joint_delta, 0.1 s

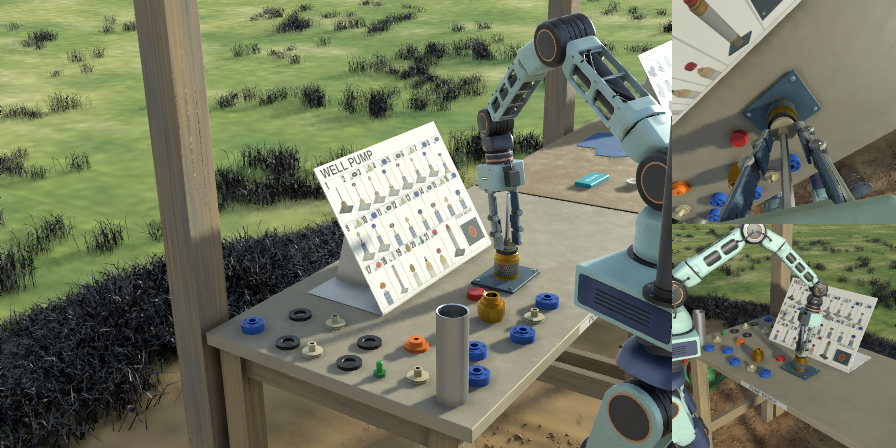R joints 2 51 -9 84 7 58 -11, 543 -75 906, -20 2 -98, -3 -100 -1, 42. Torso joints 424. Base. Camera -872 1195 1656, 81 -46 -35, -51 -86 -4

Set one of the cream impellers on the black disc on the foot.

R501503495498514500530491 B500500500
